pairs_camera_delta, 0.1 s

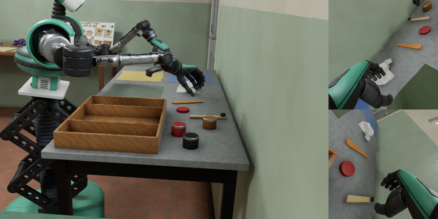R 128 -82 1395, 54 81 22, 39 -48 79, 48, tips 15 16 124, 21 79 125, 4 80 125, -12 79 122, -28 82 109. L -17 -249 1795, 0 93 36, -95 -11 30, 54, tips 15 -13 124, 21 -82 126, 4 -81 125, -12 -81 122, -27 -83 109. Base. Camera 1325, 3 -95 -32

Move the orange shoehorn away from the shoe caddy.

R: position x=+8 y=+6 z=+1 rotation rx=-1.3 ry=-4.1 rz=+1.1 grip=-5 thumb thumb_x=+0 thumb_y=+6 thumb_z=+0 index index_x=+0 index_y=-3 index_z=+0 middle middle_x=+0 middle_y=-2 middle_z=+0 ring ring_x=+0 ring_y=-1 ring_z=+0 little little_x=+0 little_y=-1 little_z=+0 | L: position x=+17 y=+22 z=-28 rotation rx=+0.6 ry=+7.3 rz=+1.8 grip=-8 thumb thumb_x=+0 thumb_y=-1 thumb_z=+0 index index_x=+0 index_y=+2 index_z=+0 middle middle_x=+0 middle_y=+2 middle_z=+0 ring ring_x=+0 ring_y=+1 ring_z=+0 little little_x=+0 little_y=+0 little_z=+0 | base forward=+0 left=+0 turn_left=+0.0
